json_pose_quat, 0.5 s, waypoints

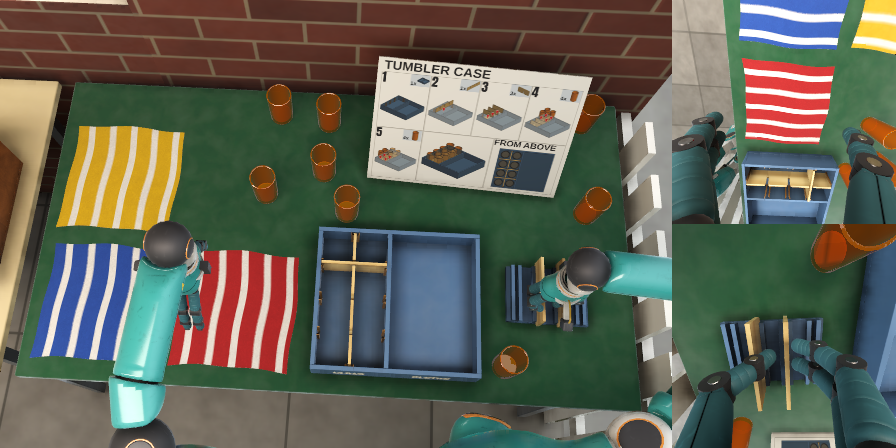R 368 -255 90, -1 1 -100, 29 96 1, 16, tips 0 -17 145, 12 16 146, -12 16 147. L 527 402 228, 0 1 -100, 96 -28 0, 126, tips 0 75 145, 12 -74 147, -12 -74 147. Base. Camera 151 222 1461, 33 -7 -94, -23 -97 -1
{"right": {"position": [0.368, -0.255, 0.090], "rotation": [0.004, -0.148, -0.989, -0.005], "gripper": 0.016, "thumb": [0.000, -0.017, 0.145], "index": [0.012, 0.016, 0.146], "middle": [-0.012, 0.016, 0.147]}, "left": {"position": [0.527, 0.402, 0.228], "rotation": [0.003, -0.801, -0.599, -0.001], "gripper": 0.126, "thumb": [0.000, 0.075, 0.145], "index": [0.012, -0.074, 0.147], "middle": [-0.012, -0.074, 0.147]}, "base": [0.000, 0.000, 0.000]}

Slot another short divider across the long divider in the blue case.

{"right": {"position": [0.368, -0.253, 0.066], "gripper": 0.018, "thumb": [0.000, -0.018, 0.145], "index": [0.012, 0.017, 0.146]}}
